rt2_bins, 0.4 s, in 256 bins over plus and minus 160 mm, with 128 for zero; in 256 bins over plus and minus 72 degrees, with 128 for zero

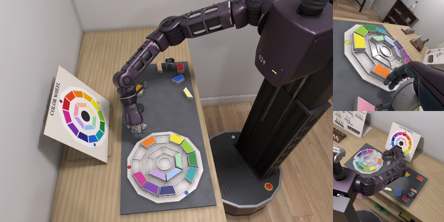R 552 -127 60, 0 0 -100, 8 100 0, 35, tips 13 16 104, 20 63 105, 5 63 105, -9 34 55, -18 34 49. Base. Camera 661 407 893, -23 -54 -81, -91 41 -2

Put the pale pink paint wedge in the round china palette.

0 127 116 121 128 127 134 144 128 128 128 128 128 128 128 128 128 128 128 128 128 127 129 128 128 128
